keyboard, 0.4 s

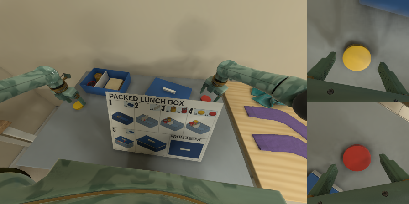R 347 510 407, 1 100 1, 56 0 -83, 88. L -474 512 365, 0 100 1, 98 0 -19, 88. Base. Head 7 54. Camera 551, 0 81 58, 100 0 0

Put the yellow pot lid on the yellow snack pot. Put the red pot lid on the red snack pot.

R> d1 f23 w2 L> a3 f22 s2
